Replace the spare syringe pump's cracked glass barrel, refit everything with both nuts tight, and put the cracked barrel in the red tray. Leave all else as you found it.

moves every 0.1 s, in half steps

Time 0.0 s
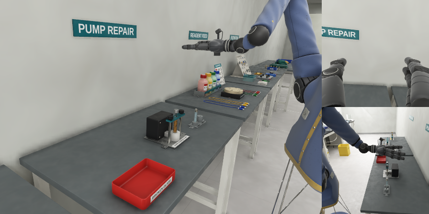C519 R548514564418508557557497582152t500408677i515590678m485590678e667429568

R502498496
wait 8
Rt500501500i500499500m500499500
R503498495t500509500i500491500m500491500
R500502491t500512500i500488500m500488500
R499506484t500511500i500489500m500489500
R497510477498500499500t500509499i500490499m500490499e480494471
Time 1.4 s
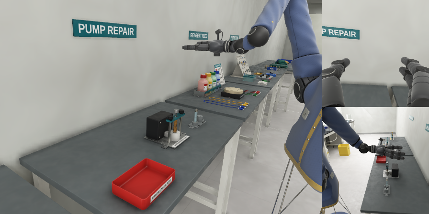C519 R548515563418508557557497582137t500419677i515579679m485579679e665428566

R495516469496500500500t500507500i500489500m500489500e478490461
R493518464492500498500t500506500i500489500m500489500e483488446
R491522458488502497500t500506500i500489500m500489500e482490452
R490524454484502497500t500507500i500489500m500489500e478496466
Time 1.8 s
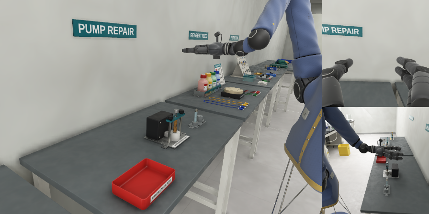C519 R546520556419511557558501582116t500428677i515566678m485566678e661425554

R489528451481502498500t500507500i500489500m500489500
R489528451478502496500t500508500i500489500m500489500
R489528451476502495500t500508500i500488500m500488500
R489526451474504495500t500509499i500488497m500488497
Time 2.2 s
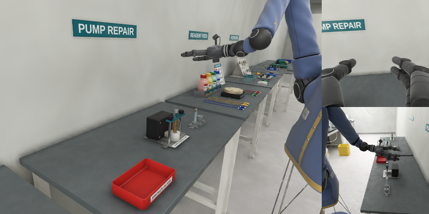C519 R543526548420520556559511580097t500435677i515555678m485555678e656425549

R489526451472504494500t500509500i500488492m500488492e489504506
R488526450470506493500t500509500i500488486m500488486
R489524451470506493500t500509500i500488485m500488485
R489524453470508493500t500511495i500489489m500489489
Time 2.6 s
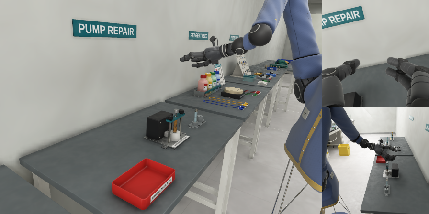C519 R540532538424535554563524574070t500446677i515539668m485539668e653426549

R490524456470508493500t500512490i500490495m500490495
R490522456470508493500t500512485i500491498m500491498
R490522456470510493500t500512486i500494499m500494499e480512515
R489522457470512493500t500510491e480512510
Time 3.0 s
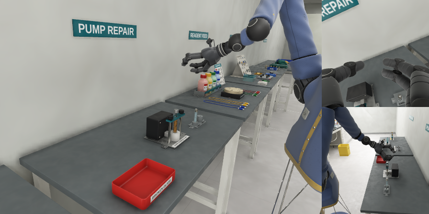C519 R537539528430551550570537561041t500463663i515526660m485526660e649428551

R491522458472512494500t500508496e476512513
R490520460473512492500t500506499e474514519
R490520460473512492500t500505500e472516518
R490520460473514492500t500500499i500498500m500498500e470516517
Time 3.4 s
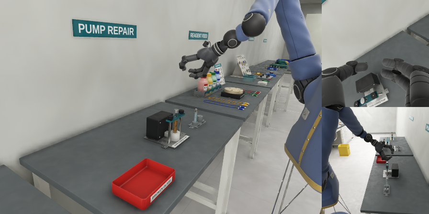C519 R535544519437564544577544545031t500472659i515525660m485525660e644430552

R491520463473514492500t500503498i500494498m500494498e468518516
R491520463474516490500t500502500i500499500m500499500
R491520463474516490500t500506499i500497499m500497499
R489520462474516490500t500501501i500503501m500503501
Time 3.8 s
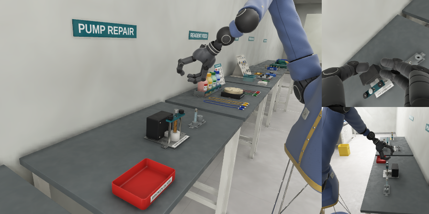C519 R533548513446574539584546529026t500474658i515522659m485522659e637433554

R491520463476518491500
R493520464476518489500
R490520465478518490500e464522507
R489520466478518490500e464522507
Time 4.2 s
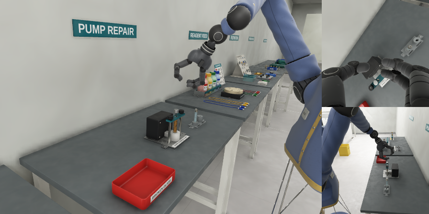C519 R530554504457585530590543507027t500474658i515524660m485524660e630438556

R492520465479520488500
R492520465477520487500
R490520465480520486500
R491522467480520486500
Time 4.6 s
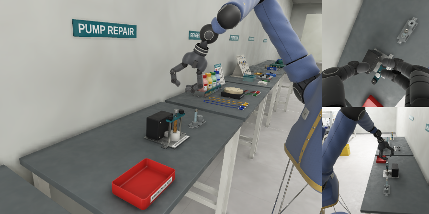C519 R528559497469592522593534487028t500474658i515524660m485524660e622443557

R492522465480522486500
R491520467482522487500
R491520467483522485500
R491522467483522485500e458534500
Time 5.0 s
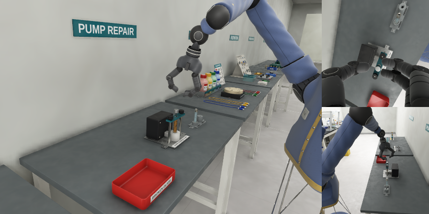C519 R526564491481597513592522468028t500474658i515524660m485524660e613449558

R491522467485522484500
R492522470485522484500
R491522472487520485500
R493522477488516488500
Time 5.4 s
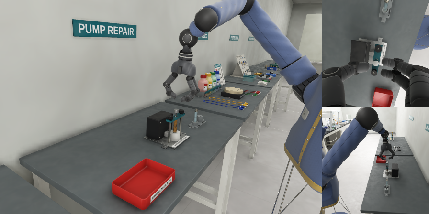C519 R525569485493600506588509453028t500474658i515524660m485524660e604456558

R496518480492512490500
R498514486494510493500
R501510489497506497500
R501508494498504499500
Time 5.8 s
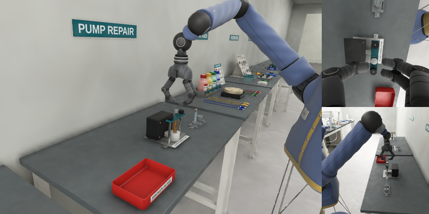C519 R524573481500600500584500445028t500474658i515524660m485524660e600461559

R502502496498502499500
hold
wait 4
R503498497
R503496497
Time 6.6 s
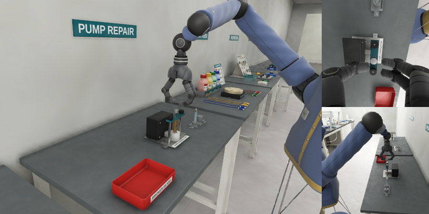C519 R524574481500600500583499445028t500474658i515524660m485524660e599461559

R502496496
hold
hold
R500506500
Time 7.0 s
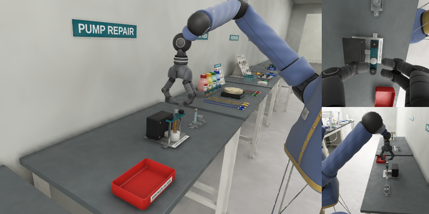C519 R524574481500600500583499445028t500474658i515524660m485524660e599461559

R497514501
R494524504
R492530503502498501500
R495532502e485514500
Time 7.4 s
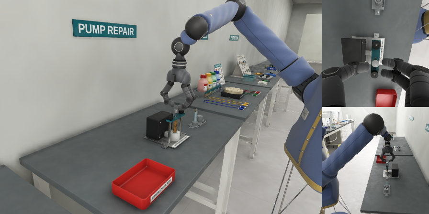C519 R522579482500600500584500445028t500474658i515524660m485524660e597464560

R499530497e487514500
R503524497e489514504
R503518499
R500508500
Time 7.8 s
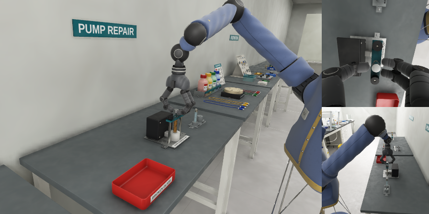C519 R522584482500600500584500445028t500474658i515524660m485524660e595466560

hold
hold
Rt500505500i500496500m500496500
hold
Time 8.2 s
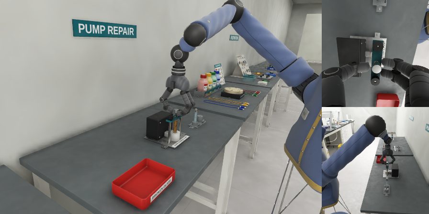C519 R522585482500600500584500445027t500475658i515524660m485524660e595466560

Rt500505500i500495500m500495500
Rt500503500i500495500m500495500
Rt500502500i500495500m500495500
Rt500502500i500495500m500495500
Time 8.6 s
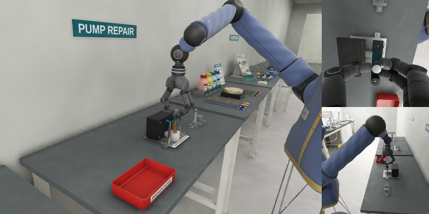C519 R522585482500600500584500445015t500480658i515517660m485517660e595466560

Rt500503500i500495500m500495500
Rt500499500i500500501m500495500
Rt500501499i500499499m500499499
Rt500506496i500495497m500496497
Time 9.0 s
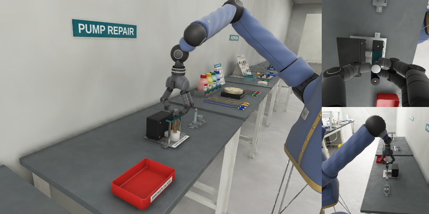C519 R522585482500600500584500445013t500480659i515516660m485515660e595466560

Rt500511494i500491495m500493496
Rt500508496i500494497m500495497
Rt500508496i500493497m500493497
Rt500508496
Rt500509496i500492497
Rm500493497
hold
R502496496t500509495i500491496
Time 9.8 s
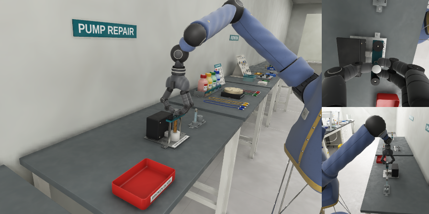C519 R522585482500600500584500445009t500483658i515514660m485514659e595466560

R502484496m500492496
R502468496t500510495
R503446499
R503430499
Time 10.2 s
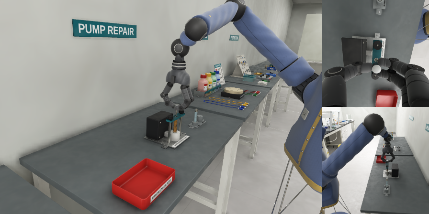C519 R522577482500600500584500445009t500483658i515514660m485513659e597464559

R503422497t500511494i500490495m500491496e528466487
R503422497e529464485
R505426503t500512494i500488495m500490496e528468491
R513436515500500500500e531476505
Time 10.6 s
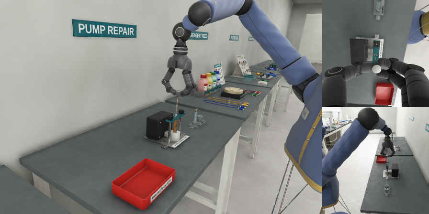C519 R522564483500600500584500445008t500483658i515514660m485513659e604456557

R527452541e541482536
R543470568499500502500e549488566
R556484585497500501500e557496588
R560496589497500501500e558506595
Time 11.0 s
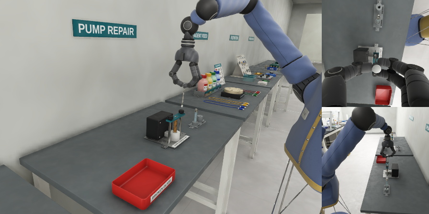C519 R532557498498600498584500445008t500483658i515514660m485513660e615453570

R558506589e557512592
R558514589500500500500e557516592
R559518587498500499500e559522591
R559520587497500501500e560526589
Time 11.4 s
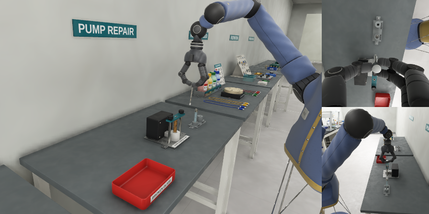C519 R545560517497600496584500445008t500483658i515514660m485513660e628456590

R558528589e559532587
R557532586500500500500e558536584
R556540585500500500500e557542581
R554546580499500502500e556546579
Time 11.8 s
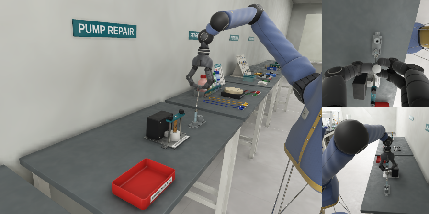C519 R557568535496600495584501446008t500483658i515514660m485513660e642464608

R544554567e543548568
R534558551500500500500e528546555
R520550529e509534533
R509534509i500488493m500491495
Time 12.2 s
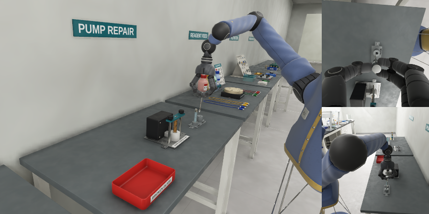C519 R563580545496600494584500446008t500483658i515514660m485513660e649472619

R503516497
R502504496
hold
hold
R502504496499500497500
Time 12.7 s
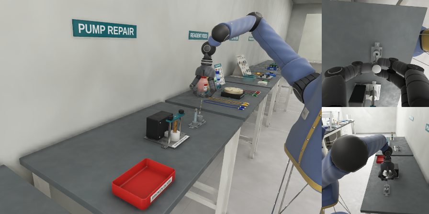C519 R563581545496600495584501446008t500483658i515514660m485513660e648473620

R503514495498502495500
R502522496497502497500
R502528496498500499500
R502532496
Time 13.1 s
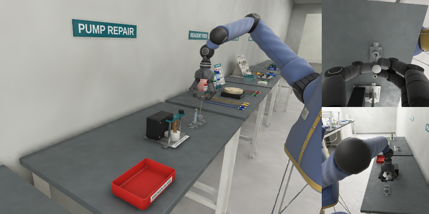C519 R563586544498600493583498445008t500483658i515514660m485513660e646476621

R501532498
R501526498500500500500
R503522497t500509496i500491495m500493496
R502510496t500503499i500497499m500497499e492520512
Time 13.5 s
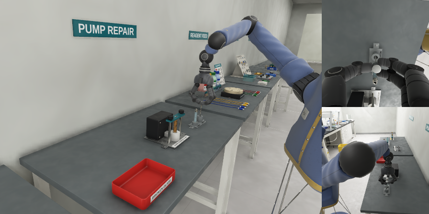C519 R563593544498600493584497445008t500483658i515514660m485513660e643479622

Rt500499500i500501500m500501500
Rt500498500i500502500m500502500
Rt500497500i500503500m500503500
Rt500496500i500504500m500504500
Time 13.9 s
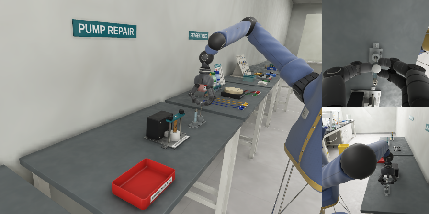C519 R563593544498600493584497445013t500480658i515516660m485515660e642480623

Rt500491500i500510500m500511500
hold
Rt500497500i500506500m500507500
Ri500501500
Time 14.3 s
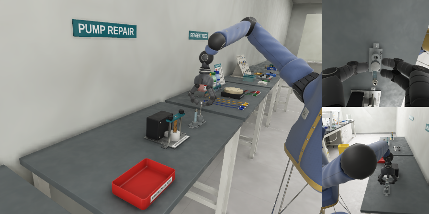C519 R563593544498600493584497445030t500472658i515525660m485524660e642480623

hold
hold
hold
R503484499
R503470499
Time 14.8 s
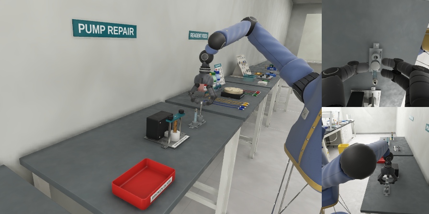C519 R563591544498600493584497445028t500474658i515524660m485525660e643480623

R502458496
R500458496499504502500m500499500
R492458483500518504500e510486493
R486462469499536506500e499482484
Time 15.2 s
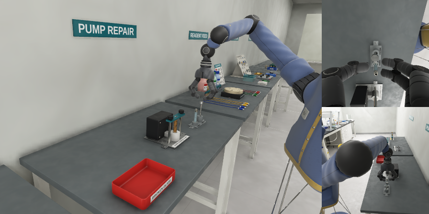C519 R562583542495600493578499438028t500474658i515524660m485524660e645477622

R474468451500558504500e477482474
R467472438497576501500e459484466
R461480431496586500500e447484458
R462484430494588499500e443488456
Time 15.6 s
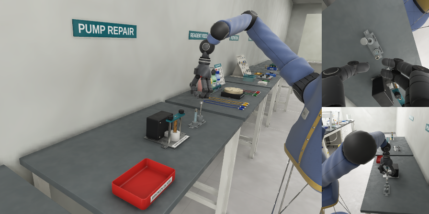C519 R554578530491599495534498406028t500474658i515524660m485524660e638472614

R462488430494588499500e439492455
R462490430495588497500e438496452
R460492429493590497500e438498449
R460494429493590497500e437502447
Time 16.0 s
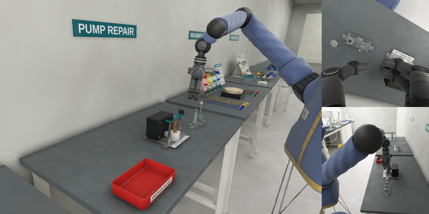C519 R545577516491600497470494405028t500474658i515524660m485524660e624470602

R458496428493592497500e435504446
R458500423495592497500e431508440
R458502423495596496500e428512436
R459506426496592494500e432510431
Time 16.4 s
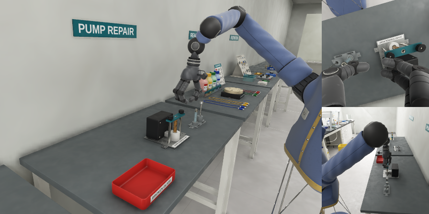C519 R536577501493600499416494445028t500474658i515524660m485524660e609470588

R461510431497586492500e449492424
R472512450497562492500e465492438
R485512471499536493500
R494508489500516496500
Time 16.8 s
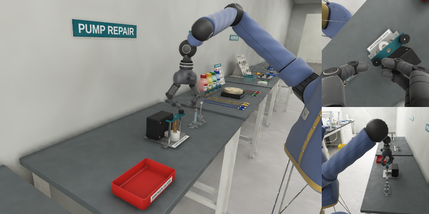C519 R530580492499600500402499482028t500474658i515524660m485524660e600469575

hold
hold
hold
R502498496500500500500
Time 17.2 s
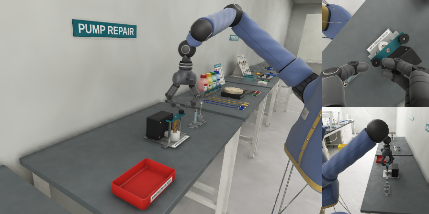C519 R530580492500600500402500483028t500474658i515524660m485524660e599470574

R501502498
R501508498
R503516499
R503522499498500499500
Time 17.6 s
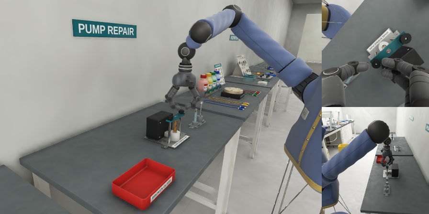C519 R530583492500600500402500483028t500474658i515524660m485524660e599471575

R501524498
R501522498
R501516498
hold
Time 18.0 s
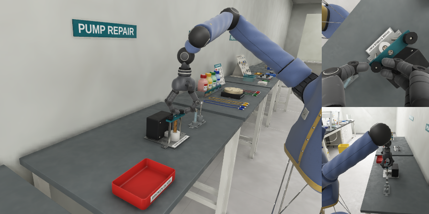C519 R530588492500600499401500483028t500474658i515524660m485524660e597474576

hold
Rt500503500i500497500m500498500
Rt500505500i500495500m500495500
Ri500495500
Rt500504500i500495500m500495500
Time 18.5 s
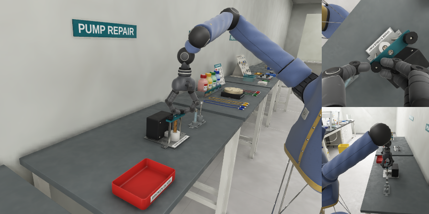C519 R530588492500600499401500483020t500478658i515521660m485520660e597474576

Rt500503500i500495500m500495500
Rt500498500i500495500m500495500
Rt500500499i500498499m500498499
R503498497t500509494i500492495m500493495
Rt500518490i500487492m500487492
Rt500520488i500484490m500484491
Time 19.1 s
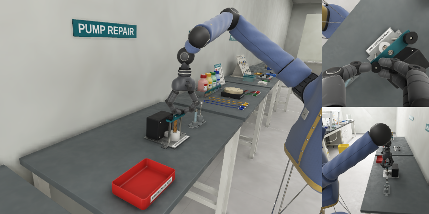C519 R530588492500600499401500483015t500480657i515517660m485517659e596475576

Rt500518490
Rt500518490i500483492m500483492
hold
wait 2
R501496498502486501500e501494494
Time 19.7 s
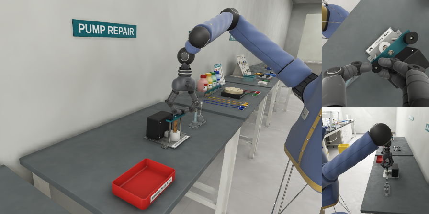C519 R530588492500600499401500483012t500481657i515516660m485516659e597474576

R501496498502470501500
R501496498500450500500e506488492
R500496500500432500500
R500496500500414500500e510480487
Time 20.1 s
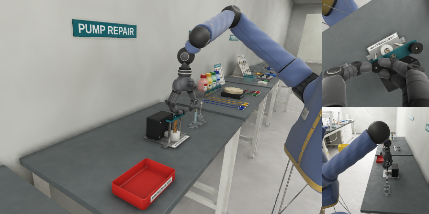C519 R530588492500600499413500451012t500481658i515515660m485516659e598471575

R500496500500404500500
R500496500500402500500e511478485
R498496499500400500500
R498496499501398503500e512476479
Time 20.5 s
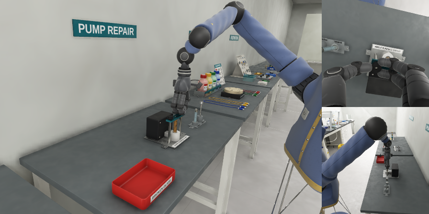C519 R530588493501600499457500410012t500481658i515515660m485516660e601466571

R498496499499398502500
R496496498500400500500e511474476
R496496498502400501500
R497496497501398503500e513472471
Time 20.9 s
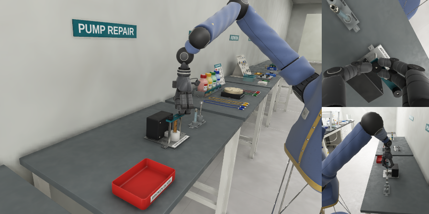C519 R529588493500600499537499407012t500481658i515515660m485516660e604461566

R497496497500396500500
R497496497500396500500e512476468
R497496497499396502500
R498496495499396502500e515474467
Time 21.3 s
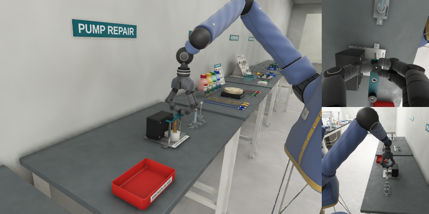C519 R529588493500600499591499458012t500482657i515515660m485516660e607455561

R498496495502394501500
R499496493502396501500
R499496493499394502500e514476465
R501496494499396502500
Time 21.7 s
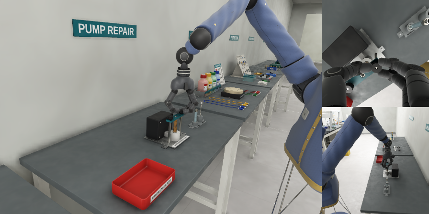C519 R529588492501600499594500533012t500482657i515515660m485516660e610449553

R501496494499396502500t500518489m500483490
R501496494500396500500e517478459
R503496495499396502500
R503496495501396503500
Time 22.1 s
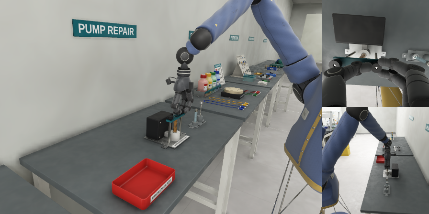C519 R529588492501600499546500589012t500482657i515515660m485517660e614444545

R503496497499396502500t500516490i500486492m500484491e515478458
R503496497500396500500t500508496i500493497m500492497
R503496497500400500500t500499500i500500501m500500501e509488471
R503496497500420500500t500498500i500502500m500501500e501500494
